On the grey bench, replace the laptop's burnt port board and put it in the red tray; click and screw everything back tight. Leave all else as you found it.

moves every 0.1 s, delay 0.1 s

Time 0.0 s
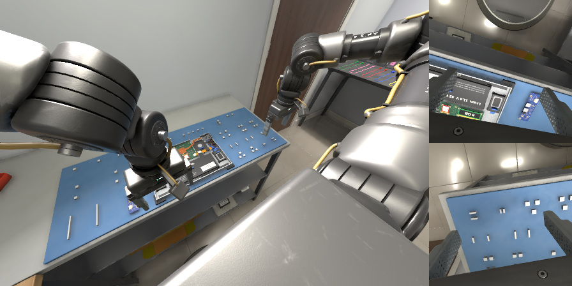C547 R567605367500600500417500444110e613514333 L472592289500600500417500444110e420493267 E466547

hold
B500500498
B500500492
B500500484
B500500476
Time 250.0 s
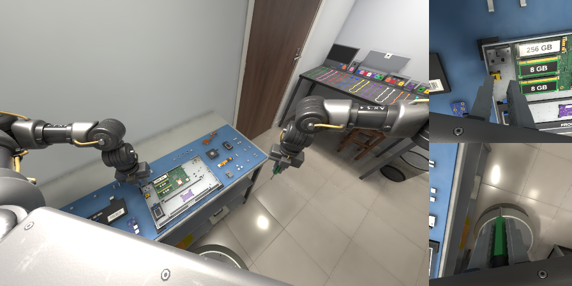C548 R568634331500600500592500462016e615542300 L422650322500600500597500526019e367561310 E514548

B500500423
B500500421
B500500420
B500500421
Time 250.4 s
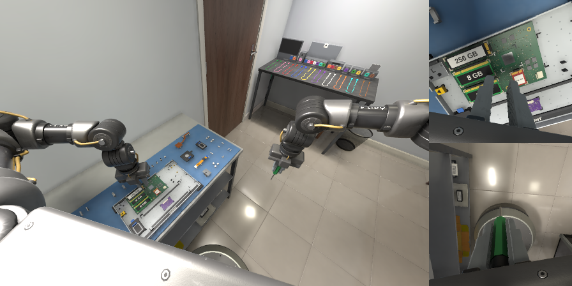C548 R568634331500600500592500462016e615542300 L423650322500600500597500526019e367561310 E514548

B500500423
B500500428
B500500433
B500500440
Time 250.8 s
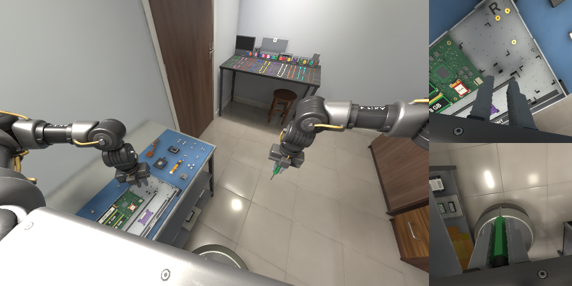C548 R568634331500600500592500462016e615542300 L422650322500600500597500526019e367561310 E514548

B500500448
B500500457
L499500500 B500500466
B500500477
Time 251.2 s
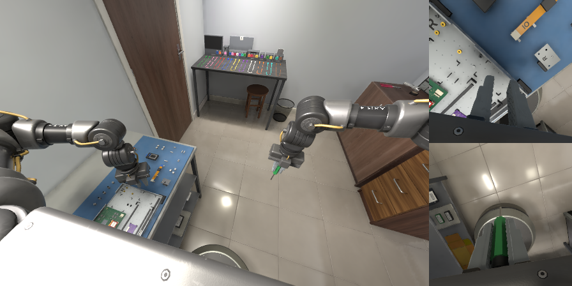C548 R568634331500600500592500462016e615542300 L422650322500600500597500526019e367561310 E514548

R499499501 L499500499 B500500487
R498499501 L498500499 B503500496
B512500500
B526500501
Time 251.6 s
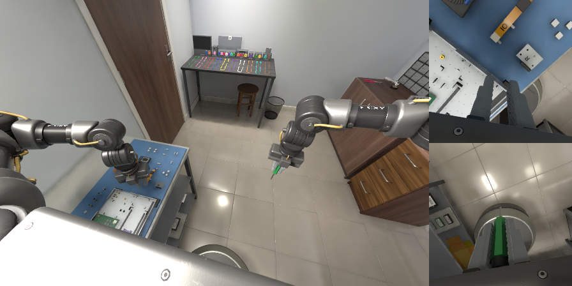C548 R568634331500600500592500462016e615542300 L422650322500600500597500526019e367561310 E514548

B539500501
B550500501
B557500500
B560500500
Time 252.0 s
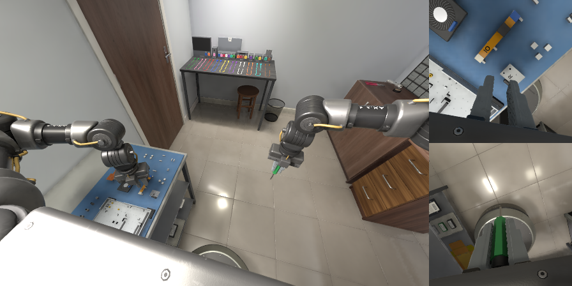C548 R568634331500600500592500462016e615542301 L422650322500600500597500526019e367561310 E514548

B559500500
B554500500
B547500500
B536500500
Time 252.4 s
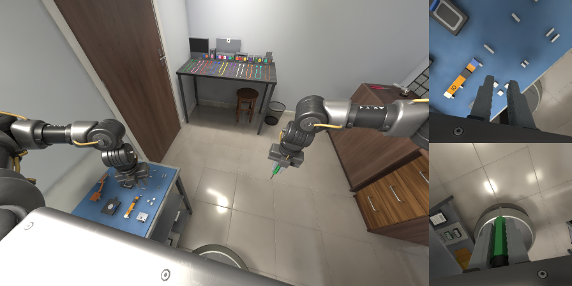C548 R568634331500600500592500462016e615542302 L422650321500600500597500526019e367561311 E514548

B523500500
B509500501
B501500506
B499500514
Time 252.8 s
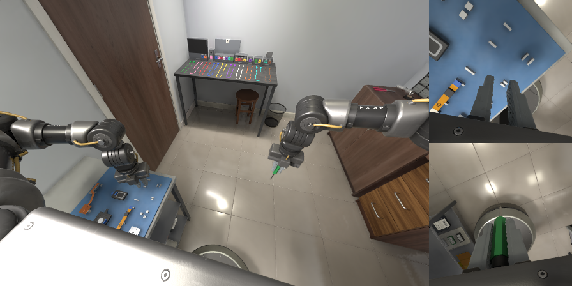C548 R568634330500600499592500462016e614542299 L422650321500600499597500526019e367560308 E514548

B500500525
R499501502 L499501501 B500500534
B500500543
B500500551
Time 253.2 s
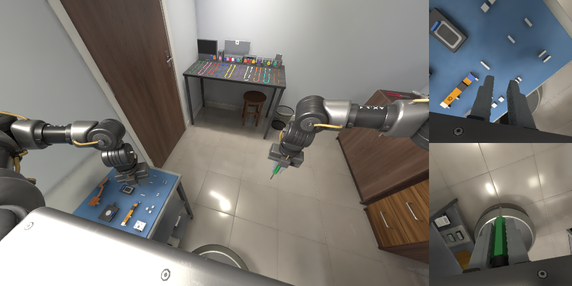C548 R567634331500600500592500462016e613542302 L422650321500600500597500526019e365561307 E514548

B500500558
R499499499 L499499498 B500500564
B500500569
L500500500500499500500 B500500574
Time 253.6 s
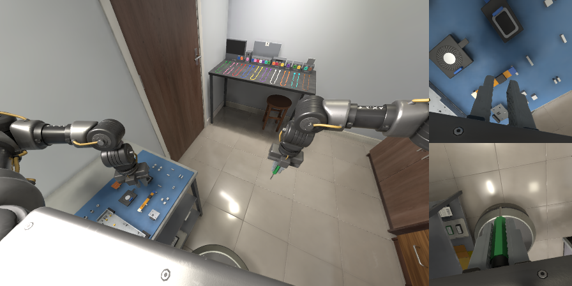C548 R567634331500600500592500462016e612542304 L422650321500600500597500526019e364561306 E514548

B500500578
B500500580
R499499499 B500500582
B500500581
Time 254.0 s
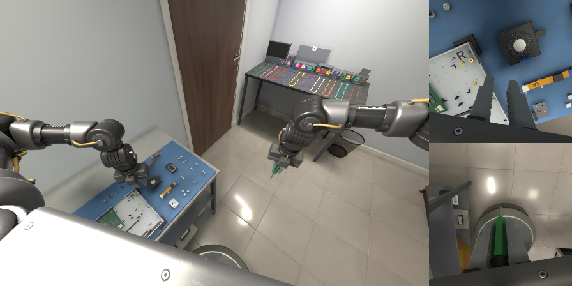C548 R567634331500600500592500462016e614542300 L422650321500600500596500527019e367561309 E514548

L500500500 B500500581
B500500578
B500500573
B500500568
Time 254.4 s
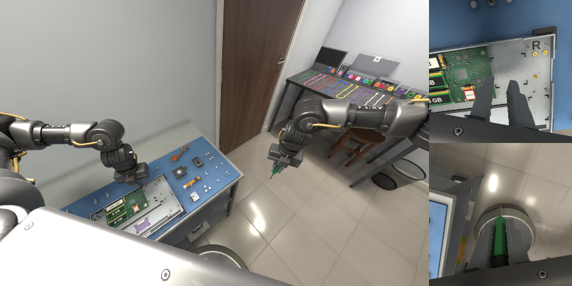C548 R567634331500600500592500462016e612542303 L422650321500600500596500527019e364561306 E514548

B500500563
B500500557
R501500500 B500500549
L501500500 B500500540
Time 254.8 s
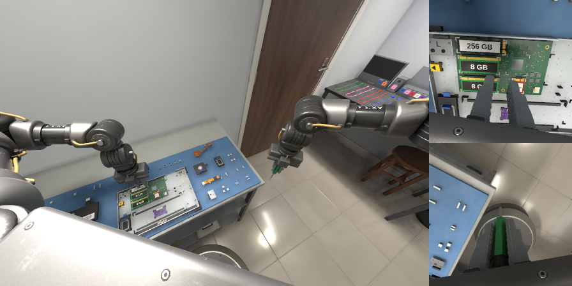C548 R567634331500600500592500462016e613542302 L422650321500600500596500527019e365561307 E514548

R502500499 B500500531
L502499500 B500500522
B500500513
L502499501500501500500
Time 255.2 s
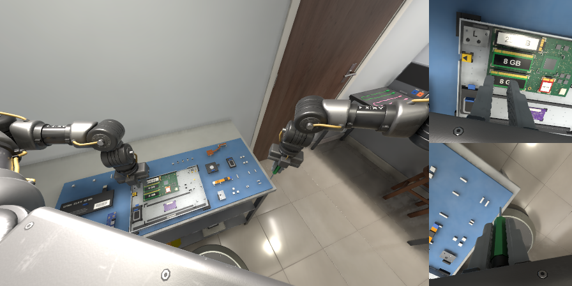C548 R568634331500600500592500462016e615542300 L422650321500600500596500527019e367561310 E514548

R501500500 L501500501
hold
hold
hold
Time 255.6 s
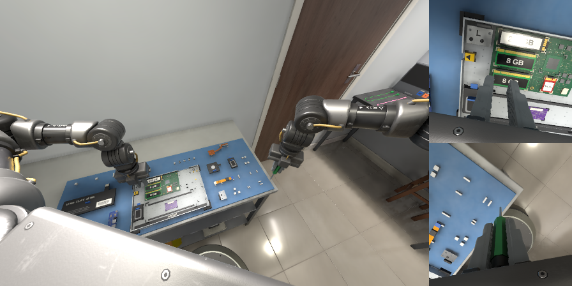C548 R568634331500600500592500462016e615542300 L422650321500600500597500526019e367561310 E514548

L497501496
L494501491
L487503483500499500500
L481505475
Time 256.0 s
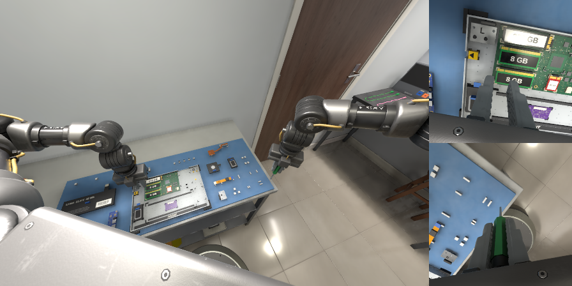C548 R568634331500600500592500462016e615542300 L420650319500600500597500526019e366561308 E514548

L475506466500499500500
L471507461500498500500
L470508459500498500500
L470508459500498500500
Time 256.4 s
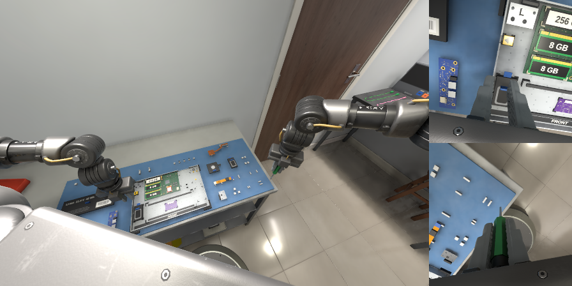C548 R568634331500600500592500462016e615542300 L410653305500600500596500528019e357561295 E514548

L471507461
L474507465500499500500
L482512474500499500500
L490518485
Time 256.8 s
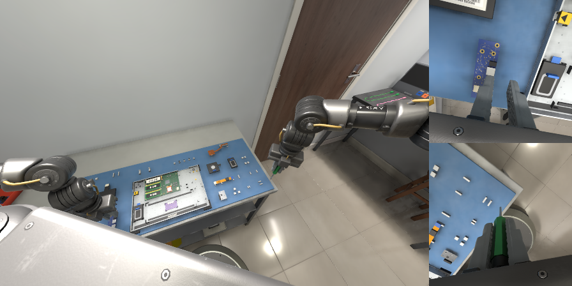C548 R568634331500600500592500462016e615542301 L398658289500600500595500530019e348555273 E514548

L495518495
L498514499
L500507500
hold
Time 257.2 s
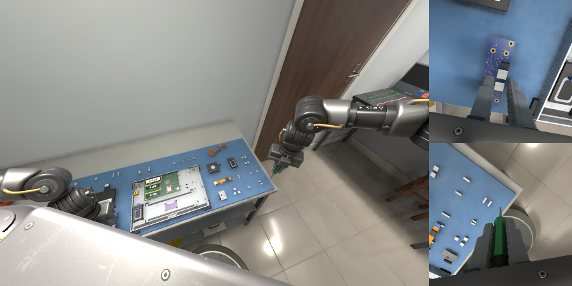C548 R568634331500600500592500462016e615542300 L397663287500600500595500530019e348556273 E514548

hold
hold
hold
L501503500
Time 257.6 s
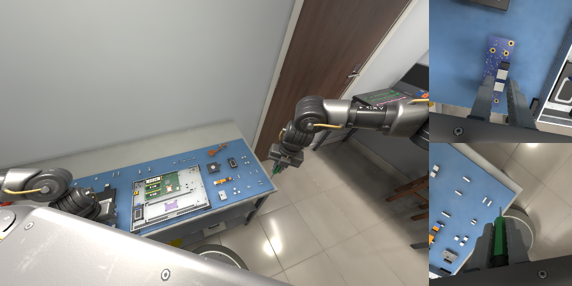C548 R568634331500600500592500462016e615542300 L397663287500600500595500530019e348556273 E514548

L501506498500499500500
L501509498
L500509499
L501507500
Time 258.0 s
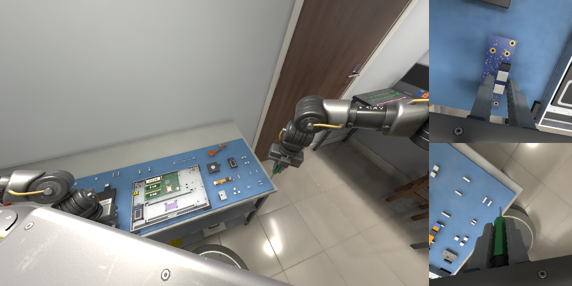C548 R568634331500600500592500462016e615542300 L397666286500600500595500531019e348557275 E514548

L500504500
hold
hold
hold
L500500500500500500496
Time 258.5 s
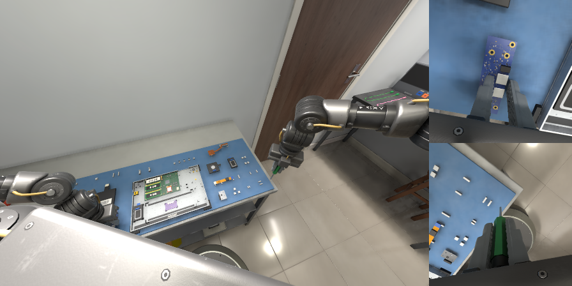C548 R568634331500600500592500462016e615542300 L397668287500600500595500531019e349558276 E514548

hold
hold
L501500499500500500496
hold
L500500500500500500497
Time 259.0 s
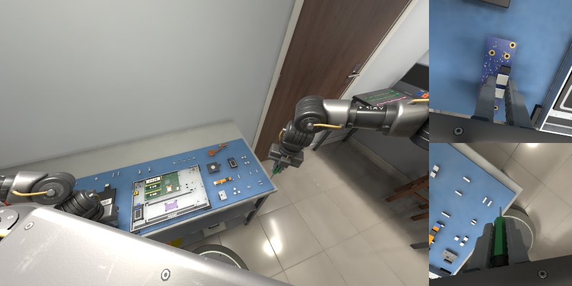C548 R568634331500600500592500462016e615542300 L397668286500600500595500531013e349558276 E514548

hold
L500500500500500500497
L500500500500500500497
L500500500500500500497
L500500500500500500497
L500500500500500500497
L500500499500500500497
L500499499500500500497
L500494500500500500497
L500488501500500500497
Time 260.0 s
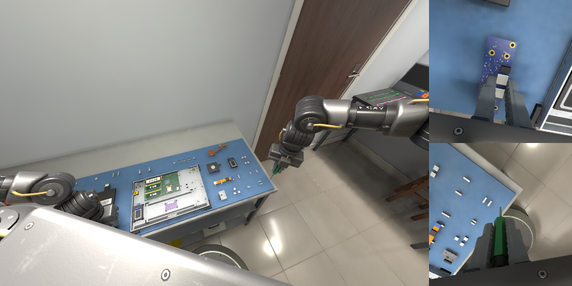C548 R568634331500600500592500462016e615542300 L397667286500600500595500531013e349558276 E514548

L502479501500500500497
L505473503500500500497
L515477510500500500497
L528485518500500500497
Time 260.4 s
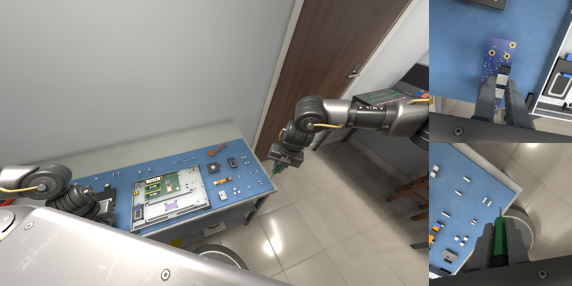C548 R568634331500600500592500462016e615542300 L398658288500600500595500532013e348555273 E514548

L539493525500500501497e522521561
L544498530500500501497e533522571
L545500531500500500506e540516569
L547500529e544512563
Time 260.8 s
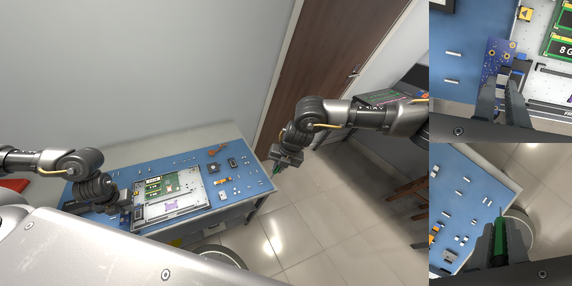C548 R568634331500600500592500462016e615542300 L415656298500600500595500531013e356562293 E514548

L546500528500500500500e549504560
L547500529e554497556
L546500530e553491549
L547499530e551493540
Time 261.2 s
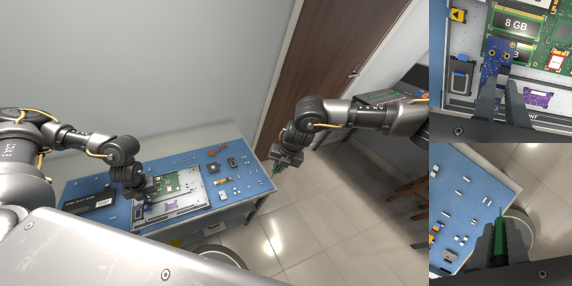C548 R568634331500600500592500462016e615542300 L434656311500600500595500531013e376564319 E514548

L547500530e549498532
L546500529e546500526
L546500529e545499522
L546500530e545498519
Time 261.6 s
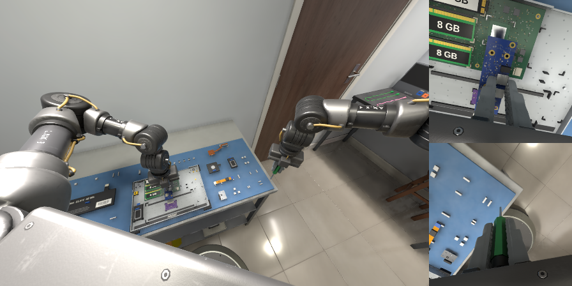C548 R568634331500600500592500462016e615542300 L453656323500600500595500531013e397563334 E514548

L546500530
L545500529
L541500526
L536501522
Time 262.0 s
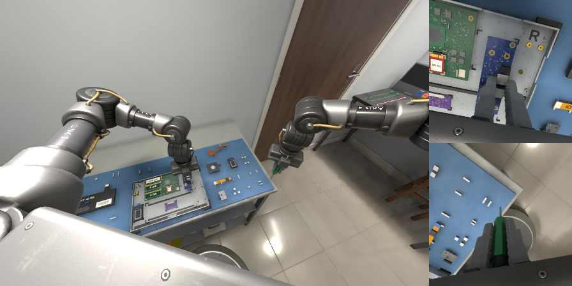C548 R568634331500600500592500462016e614542300 L472656335500600500595500531013e415562341 E514548

L524508515
L513515508
L504516504
L501514501
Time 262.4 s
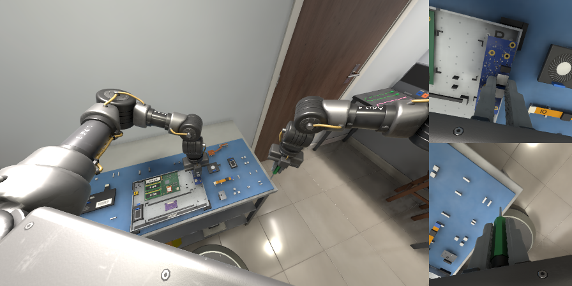C548 R568634331500600500592500462016e614542300 L481661341500600500595500531013e426565343 E514548

L500508500
hold
hold
hold
hold
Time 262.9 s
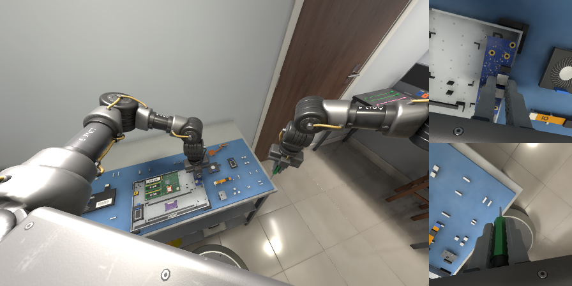C548 R568634331500600500592500462016e615542300 L481663341500600500595500531013e427568343 E514548

hold
L499502499
L499504499
L499505500
L500505500
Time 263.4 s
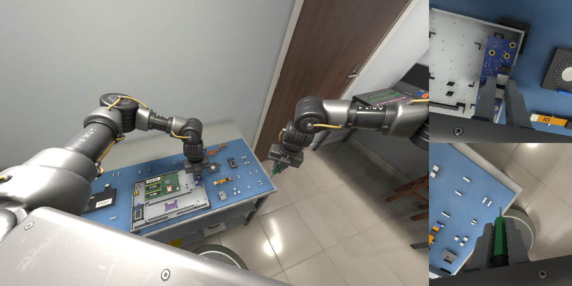C548 R568634331500600500592500462016e615542300 L481664341500600500595500531013e427568343 E514548

L500505500
L500505500
L500504500
L500504500
